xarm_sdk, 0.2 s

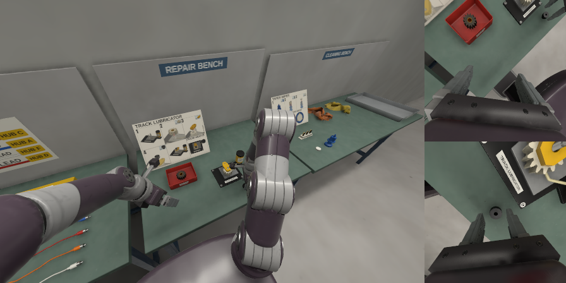R 330 -374 44, 1 -1 -100, 91 -41 1, 48. L 326 26 225, 19 -34 -92, -80 -59 6, 94. Base. Camera 17 -34 736, 68 -30 -67, -40 -92 0
right.set_servo_cartesian([330.5, -374.0, 44.3, 179.2, 0.0, 65.7])
right.set_gripper_position(437)
left.set_servo_cartesian([326.4, 25.8, 224.9, 176.5, -23.0, -52.1])
left.set_gripper_position(850)
base.move(0.0, 0.0, 0.0)

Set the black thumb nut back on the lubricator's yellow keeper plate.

right.set_servo_cartesian([330.8, -375.6, 23.3, 179.1, 0.1, 65.7])
left.set_servo_cartesian([326.8, 25.5, 224.7, 176.5, -23.0, -52.1])
